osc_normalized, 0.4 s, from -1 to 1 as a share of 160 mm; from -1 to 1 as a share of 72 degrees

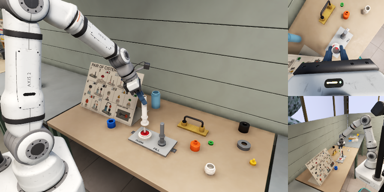R 524 58 232, 37 -21 -91, -49 -87 0, 23. Base. Camera 109 -597 679, 47 74 -48, 84 -55 -3

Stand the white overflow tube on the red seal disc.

[0.013, 0.032, -0.101, -0.003, 0.000, 0.022, 0.63, 0.000, 0.000, 0.000]
